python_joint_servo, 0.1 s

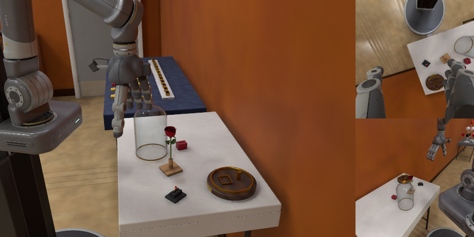R joints 9 -1 -7 113 -23 80 -129, 456 -116 352, 0 0 -100, 0 100 0, 152, tips 0 -92 176, 30 90 178, 0 90 178, -30 90 178. Torso joints 769. Camera 754 -898 725, -18 89 -42, 98 20 0
arm.servo_j([0.157, -0.015, -0.127, 1.977, -0.399, 1.395, -2.250])
arm.gripper.move(0.152)
arm.move_thumb(0.000, -0.092, 0.176)
arm.move_index(0.030, 0.090, 0.178)
arm.move_middle(0.000, 0.090, 0.178)
arm.move_ring(-0.030, 0.090, 0.178)
torso.move(0.769)

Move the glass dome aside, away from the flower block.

arm.servo_j([0.151, -0.026, -0.122, 1.976, -0.406, 1.410, -2.245])
